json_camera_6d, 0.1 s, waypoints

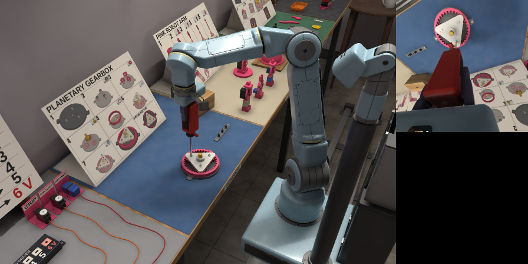R -39 -49 1172, 1 79 61, -63 48 -61, 41. Base. Camera 900, -1 -78 -62
{"arm": {"position": [-0.039, -0.049, 1.172], "rotation": [0.777, 0.382, -0.501, -0.630, 0.480, -0.611], "gripper": 0.041}, "base": [0.000, 0.000, 0.000]}

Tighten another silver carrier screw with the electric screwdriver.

{"arm": {"position": [-0.039, -0.050, 1.173], "rotation": [0.762, 0.391, -0.516, -0.647, 0.472, -0.599], "gripper": 0.032}, "base": [0.000, 0.000, 0.000]}
